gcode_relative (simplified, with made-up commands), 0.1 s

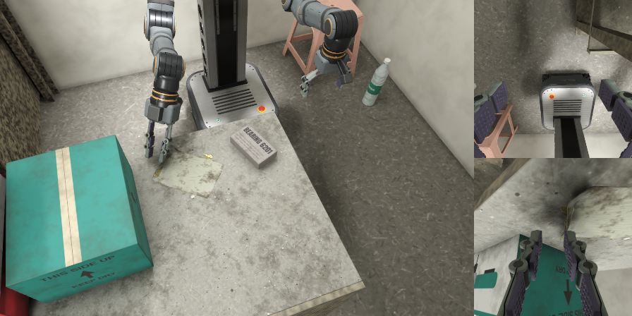R 655 -422 820, 46 -38 -80, 64 77 0, 28. L 596 96 829, 0 0 -100, 0 -100 0, 106. Camera 1212 -388 1590, -52 18 -84, 32 95 1

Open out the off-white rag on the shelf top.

T1 G91 G1 X4.3 Y4.5 Z7.9 A0.2 B0.4 C0.1 S46.8
